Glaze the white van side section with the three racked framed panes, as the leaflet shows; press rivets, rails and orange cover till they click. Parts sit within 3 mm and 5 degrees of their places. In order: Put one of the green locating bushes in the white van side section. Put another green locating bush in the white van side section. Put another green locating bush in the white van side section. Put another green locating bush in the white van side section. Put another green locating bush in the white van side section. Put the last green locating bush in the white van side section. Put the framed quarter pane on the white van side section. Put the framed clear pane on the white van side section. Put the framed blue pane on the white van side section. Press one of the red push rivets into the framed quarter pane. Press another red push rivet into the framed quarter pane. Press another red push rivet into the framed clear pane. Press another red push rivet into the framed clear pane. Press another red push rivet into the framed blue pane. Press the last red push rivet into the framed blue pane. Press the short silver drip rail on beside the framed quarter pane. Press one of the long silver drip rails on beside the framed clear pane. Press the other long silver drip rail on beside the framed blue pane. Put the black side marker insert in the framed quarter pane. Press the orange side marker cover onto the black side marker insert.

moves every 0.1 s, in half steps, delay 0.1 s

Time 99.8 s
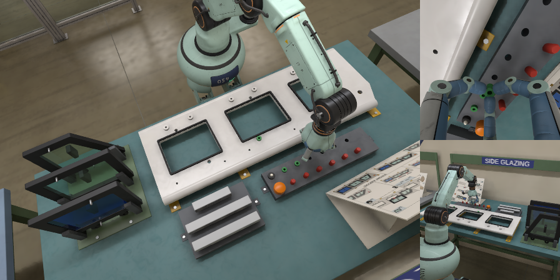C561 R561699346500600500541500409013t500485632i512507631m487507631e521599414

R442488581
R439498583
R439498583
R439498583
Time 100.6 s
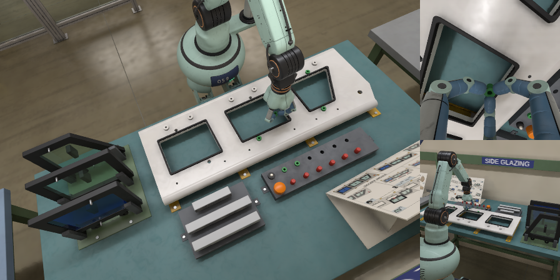C561 R535697382500600500541500409013t500485632i512507631m487507631e504576439

R439496583
R442496581
R445500576
R459508556
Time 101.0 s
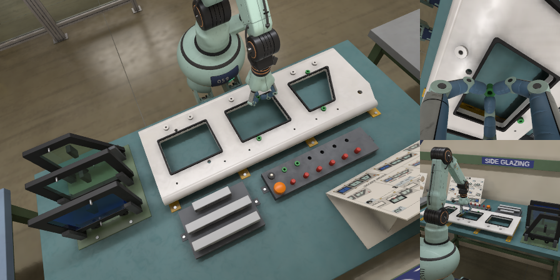C561 R522696399500600500541500409013t500485632i512507631m487507631e497570453

R475512534
R489508515
hold
hold
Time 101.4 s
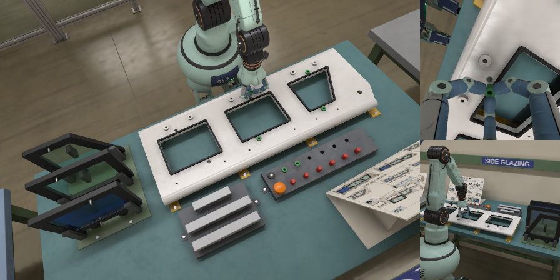C561 R519698404500600500541500409013t500485632i512507631m487507631e495569455

R500502500
hold
R500512500
R502520502i495499498m504497498
R502522502
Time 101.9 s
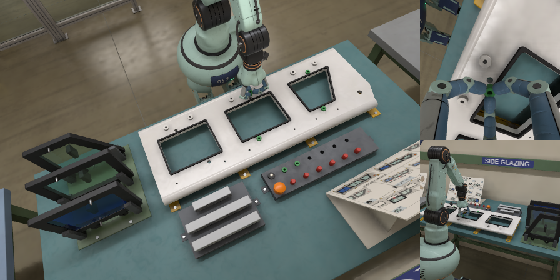C561 R519700404500600501541501409013t500485632i512507631m487507631e496570453

R500516500
R500512500
R502508500
R500506500
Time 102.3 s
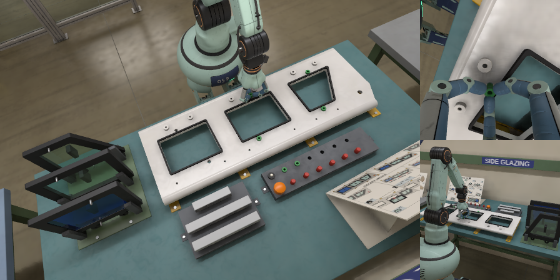C561 R519703404500600501541501409013t500485631i511508632m487507632e498570451

R500502500i496497497m506498496
hold
hold
R500496500
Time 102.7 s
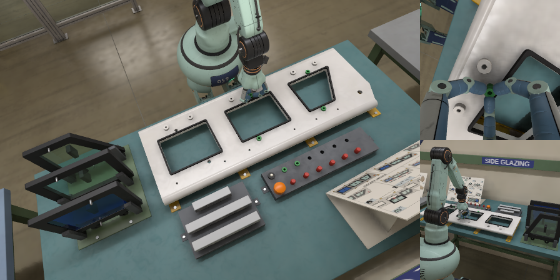C561 R519703404500600501541501409013t500485631i512507631m487507631e498570451

R500490500
R500488500
R500488500
hold
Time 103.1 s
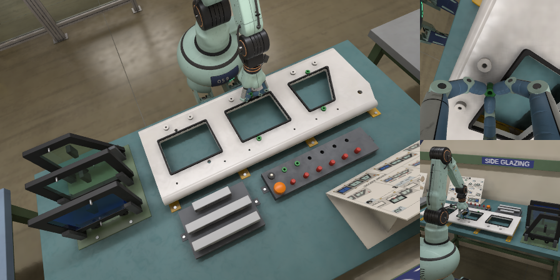C561 R519701404500600501541501409013t500485631i512507631m487507631e497570453

hold
hold
R500506498
R500512498
